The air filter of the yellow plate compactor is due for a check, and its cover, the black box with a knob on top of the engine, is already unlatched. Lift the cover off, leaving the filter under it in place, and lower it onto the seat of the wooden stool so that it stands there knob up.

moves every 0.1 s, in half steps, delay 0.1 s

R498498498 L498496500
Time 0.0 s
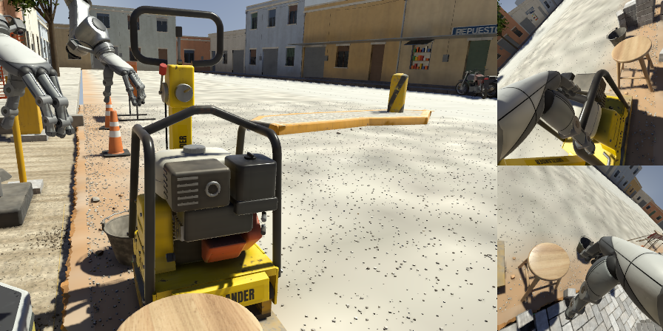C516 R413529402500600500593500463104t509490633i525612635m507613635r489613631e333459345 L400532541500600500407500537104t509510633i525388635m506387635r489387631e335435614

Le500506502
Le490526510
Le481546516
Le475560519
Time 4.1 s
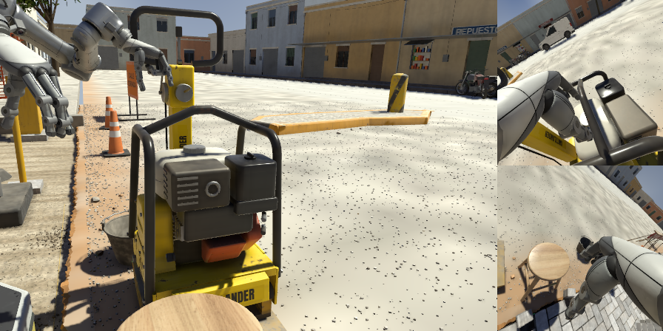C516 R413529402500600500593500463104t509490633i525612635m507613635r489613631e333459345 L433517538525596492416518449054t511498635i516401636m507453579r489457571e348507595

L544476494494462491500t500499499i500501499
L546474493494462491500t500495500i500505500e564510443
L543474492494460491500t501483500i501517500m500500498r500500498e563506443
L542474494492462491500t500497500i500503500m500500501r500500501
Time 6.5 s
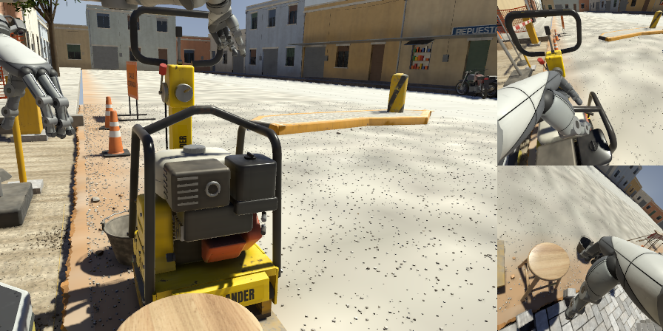C516 R413529402500600500593500463104t509490633i525612635m507613635r489613631e333459345 L494493531546585523545500411029t513481634i516420635m506453580r490457571e404453537

L498498500502502498500
hold
hold
hold
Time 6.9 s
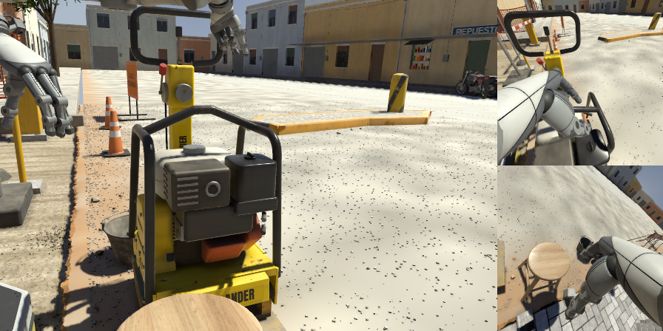C516 R413529402500600500593500463104t509490633i525612635m507613635r489613631e333459345 L494493531547585524545500411029t513481634i516418635m507453581r489457571e404453537

hold
L493496497
hold
hold
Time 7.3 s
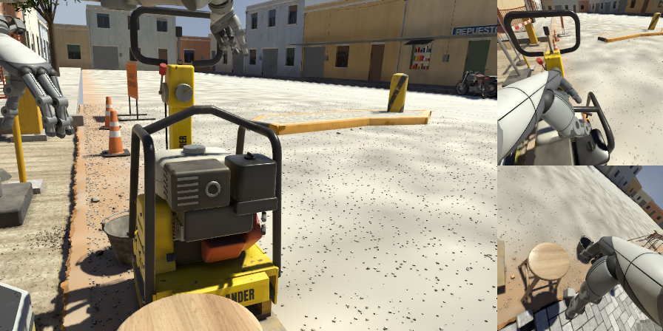C516 R413529402500600500593500463104t509490633i525612635m507613635r489613631e333459345 L494493531547585524545500411029t513481634i516418635m507453581r489457571e404453537

L496498499
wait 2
R496504501e502510502 L494502499e500508488
R496512501e502516502 L494512499e504514487
R498522498e503528504 L496522501e502526487
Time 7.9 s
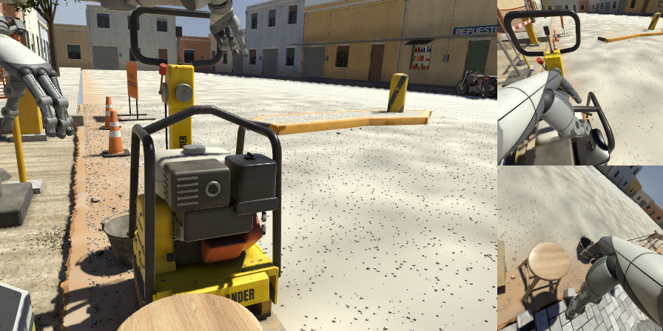C516 R412530402500600500593500463104t509490633i525612635m507613635r489613631e333461345 L494494531547585524545500411029t513481634i516418635m507453581r489457571e404454538

R500530498e500538502 L498530500e502536487
R498544498e500546502 L496542499e502546487
R498546500e503544504 L496544499e502546487
R496544501e503544504 L496542499e502544487
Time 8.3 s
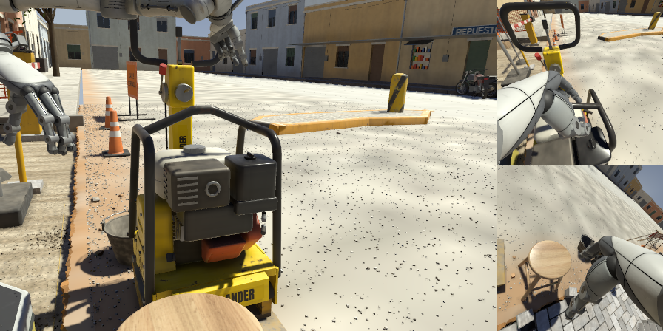C516 R413538402500600500593500463104t509490633i525612635m507613635r489613631e333468345 L494502531547585524545500411029t513481634i516418635m507453581r489457571e404462538

R496538501e502544502 L496540501e502544487
R498540498e500548502 L496540499e502548487
R498536498e502542502 L496536499e502544487
R498542500e502546502 L496540499e502546487
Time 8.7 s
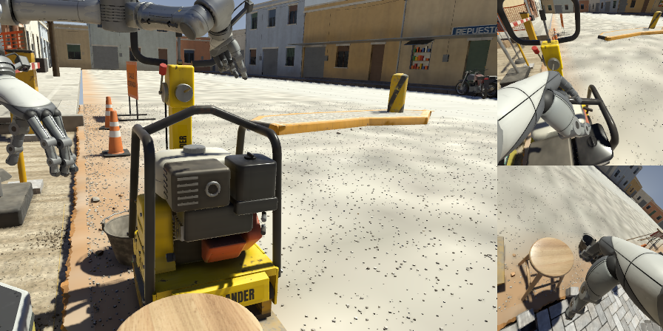C516 R413547402500600500593500463104t509490633i525612635m507613635r489613631e333477345 L494511531547585524545500411029t513481634i516418635m507453581r489457571e404470537

R498544500e502548502 L496542501e502548489
R498546500e502552502 L496544501e502552487
R498546498e500552502 L496546499e502552487
R498538498e500544502 L496538499e502546487
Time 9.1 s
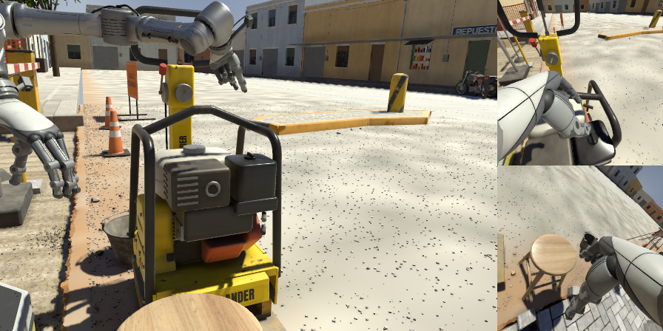C516 R413557402500600500593500463104t509490633i525612635m507613635r489613631e333486345 L494521531547585524545500411029t513481634i516418635m507453581r489457571e404480537

R498530500e502536502 L496530499e502536487
R496534501e502540502 L496534501e502540489
R496544499e502548502 L496542501e502548489
R498548498e500552502 L498546498e502554487
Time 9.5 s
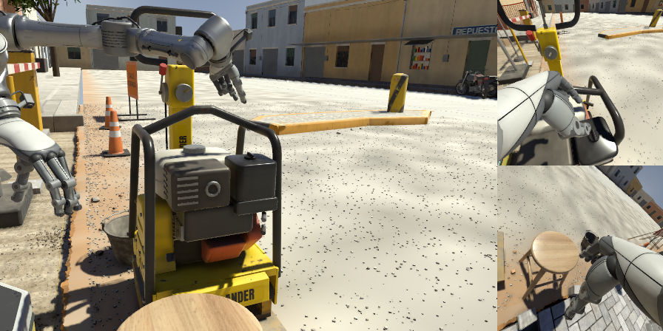C516 R412565402500600500593500463104t509490633i525612635m507613635r489613631e333494345 L494529531547585524545500411029t513481634i516418635m507453581r489457571e404488537

R500544500e502548502 L498542498e502550487
R498544500e502550502 L496544499e502550489
R498544500e502550502 L496544501e502550489
R498544498e500550502 L496544501e502550489
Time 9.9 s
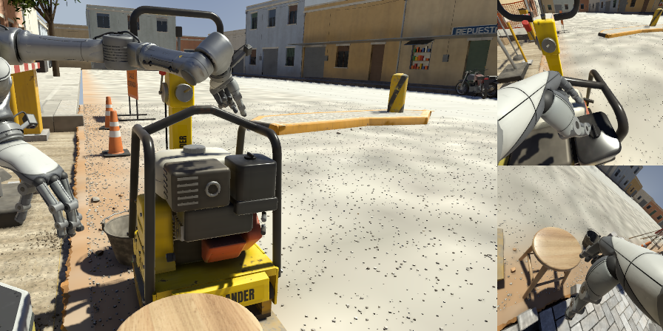C516 R412574402500600500593500463104t509490633i525612635m507613635r489613631e333504345 L494538531547585524545500411029t513481634i516418635m507453581r489457571e404498537

R498540498e500544502 L496538499e502544489
R498534500e502540502 L496532499e502540489
R496536501e502542502 L496536499e502544489
R498538500e502546502 L496538501e502546489
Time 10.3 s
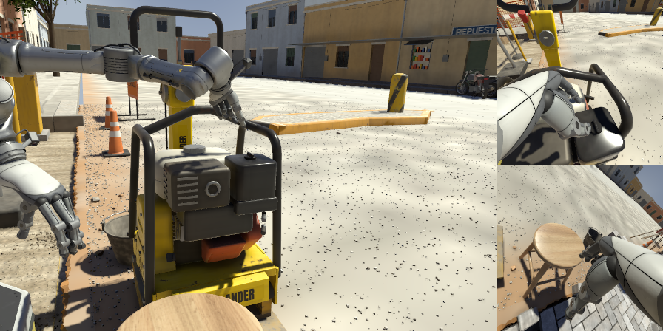C516 R412582402500600500593500463104t509490633i525612635m507613635r489613631e333512345 L494546531548585524545500411029t513481634i516418635m507453581r489457571e404506537

R498536498e500546500 L498534498e502546489
R498526500e500536502 L498524498e502536489
R498514500e500522500 L496514499e502524489
R498504500
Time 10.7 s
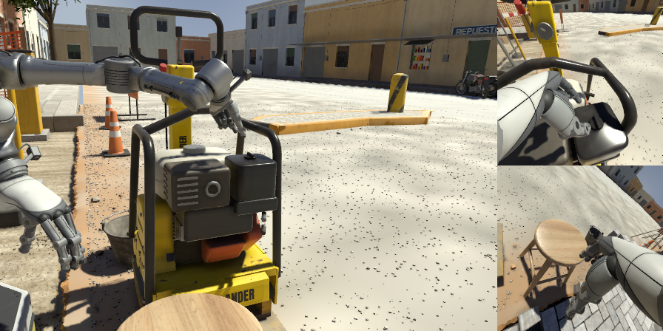C516 R413588402500600500593500463104t509490633i525612635m507613635r489613631e333519345 L494553531548585524545500411029t513481634i516418635m507453581r489457571e404512537

R498502498
hold
hold
hold
L503508504
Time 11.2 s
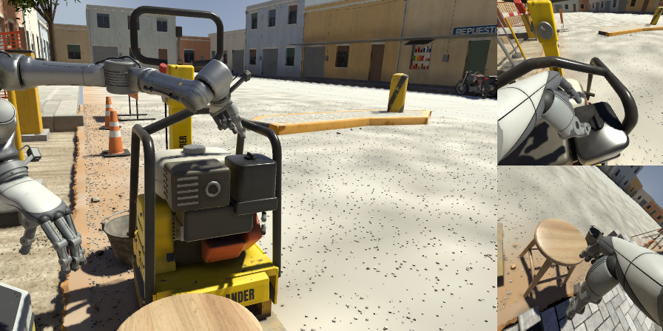C516 R413589402500600500593500463104t509490633i525612635m507613635r489613631e333519345 L494553531547585524545500411029t513481634i516418635m507453581r489457571e404513537

L509518506
L519534513
L525546516
L528552517
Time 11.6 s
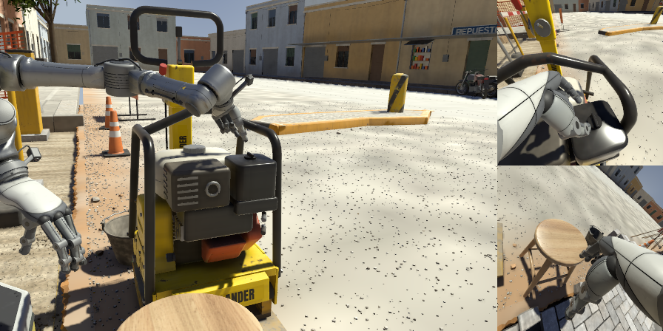C516 R413589402500600500593500463104t509490633i525612635m507613635r489613631e333519345 L497558533547585524545500411029t513481634i516418635m507453581r489457571e404517532

L523550516
L516538511
L509528506
L505520503
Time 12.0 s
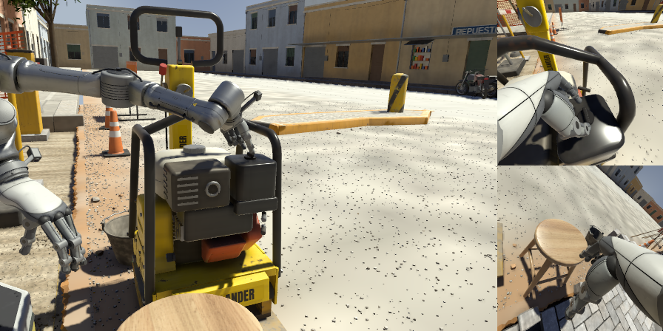C516 R413589402500600500593500463104t509490633i525612635m507613635r489613631e333519345 L502567535547585524545500411029t513481634i516418635m507453581r489457571e404522522

L501514504
L496506503
hold
hold
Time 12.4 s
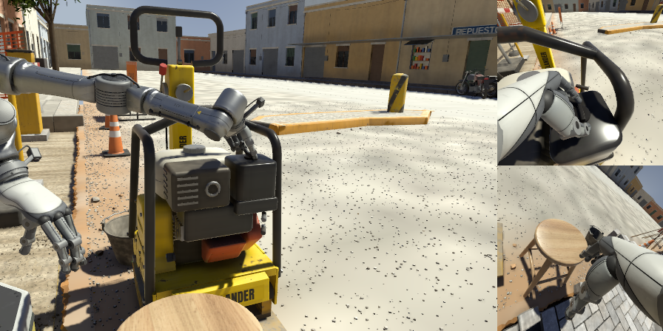C516 R413589402500600500593500463104t509490633i525612635m507613635r489613631e333519345 L504570536547585524545500411029t513481634i516418635m507453581r489457571e404525516

Lt501498500i500501500
Lt501495500i500504500
hold
Lt501496500i500504500
Lt501497500i500504500
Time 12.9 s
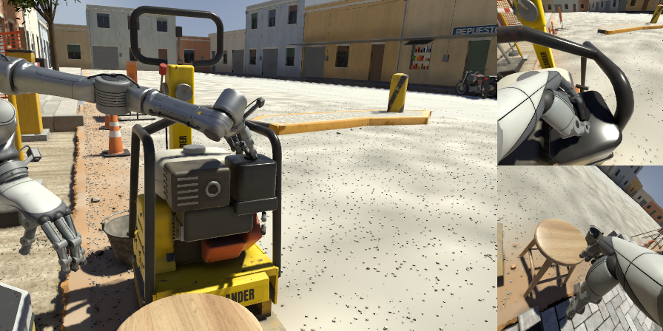C516 R413589402500600500593500463104t509490633i525612635m507613635r489613631e333519345 L504570536547585524545500411022t514476634i517421635m507453581r489457571e404525516

Li500501500
Li500503500
Lt501490498i501511498m500500497r500500498
Lt501483496i502519496r500500497
Lt501480495i502521495m500500496r500500497
L492494500t502479494i503521494m500500497r500500497
L493482497500500498500t502479494m500500497r500500497e496512468
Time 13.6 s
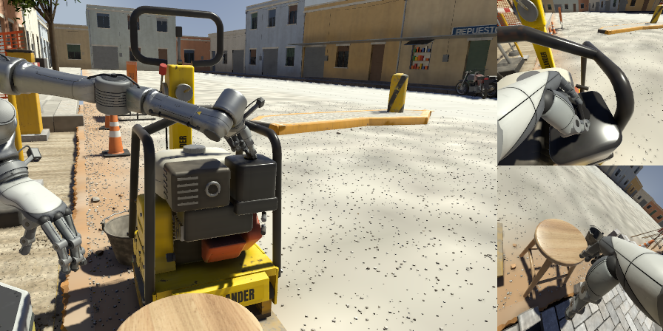C516 R413589402500600500593500463104t509490633i525612635m507613635r489613631e333519345 L504570536547585524545500411020t515474634i517424635m507453576r489457568e404525516

L491470496500500500500t502479494m500500497r500500497e490512437
L485458495t501479495i502521494m500500497r500499497e496508466
L483440495t502479495m500500497r500499497e498498490
L482422501t502479494m500500497r500499497e500492498
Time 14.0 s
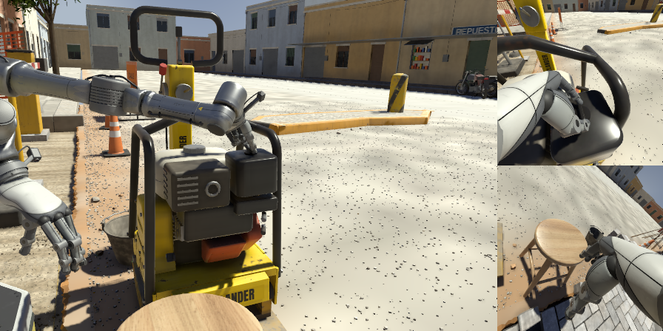C516 R413589401500600500593500463104t509490633i525612635m507613635r489613631e333519345 L504562535547585523545500411020t515474634i517424635m507453573r489456564e403525511

L482416499t501479494m500500497r500499497
L485408497t502479494m500500497
L487404496t502479494m500499497r500499498
L489416496t502479494r500498499
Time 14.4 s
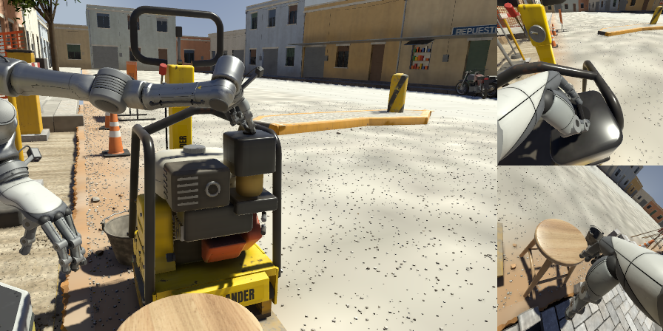C516 R413589402500600500593500463104t509490633i525612635m507613635r489613631e333519345 L502545534547585523545500411020t515474634i517424635m507453569r489455561e404520511

L489440498t502479494m500499499
L491464498t502479494
L492484500t502479494
Lt502479494
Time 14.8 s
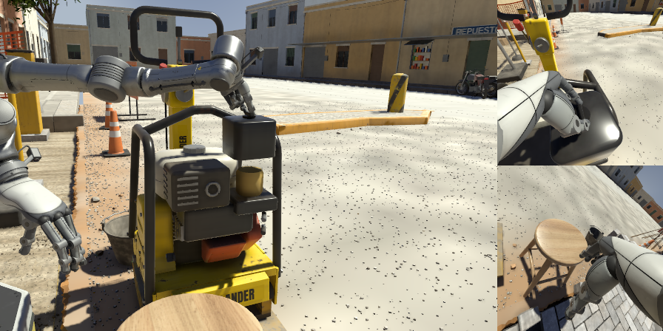C516 R413589402500600500593500463104t509490633i525612635m507613635r489613631e333519345 L502536534547585524545500411020t515474634i517424635m507452568r489453560e404513509

Lt501479494
Lt501479494
Lt501479494
L492498500t501479494
